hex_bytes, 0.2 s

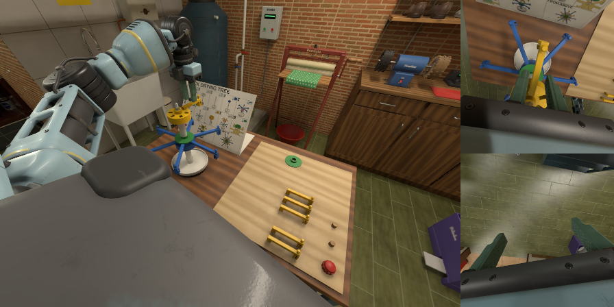R 517 227 -85, 0 100 1, 15 -1 99, 110. L -154 287 614, 1 100 0, 86 -1 -52, 28. Base. Head 39 44. Camera 1424, 0 69 72, 100 0 0

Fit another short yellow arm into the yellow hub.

8008008008008008000007929587608007FB9BBBF4800800800800800
